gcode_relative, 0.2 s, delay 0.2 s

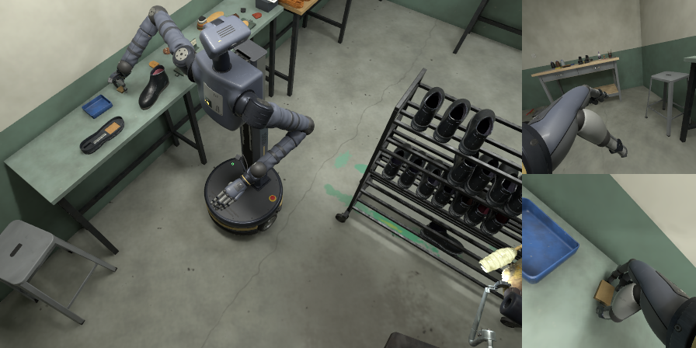R 260 -695 876, 1 -1 -100, 21 -98 1, 35, tips 15 12 124, 15 81 125, 6 44 75, -10 41 65, -22 40 59. L 329 230 868, 51 -40 -76, -86 -26 -44, 96, tips 15 12 123, 21 -106 124, 4 -106 125, -13 -107 122, -28 -104 102. Base. Camera 727 903 2283, -37 -38 -85, -70 71 -1

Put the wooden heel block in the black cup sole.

T1 G91 G1 X0.0 Y0.0 Z0.0 A0.0 B0.0 C0.0 S21.8
T1 M100 (thumb) 0.0 5.8 0.1
T1 M100 (index) 0.0 -6.5 0.1
T1 M100 (middle) 0.0 0.0 -0.7
T1 M100 (ring) 0.0 -0.1 1.6
T1 M100 (little) 0.8 -1.0 0.9
